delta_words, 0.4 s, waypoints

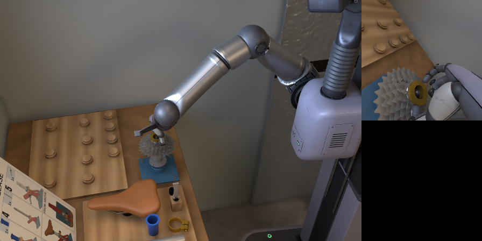R -78 895 951, 1 100 0, -28 0 96, 28, tips 8 11 91, 16 67 91, 5 37 56, -8 35 50. Base. Camera 1044, 0 65 76, 100 1 0

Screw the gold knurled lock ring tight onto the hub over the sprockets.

R up 8 away 1 open 2t504499500i498502500m500500505r500498505 B500500500
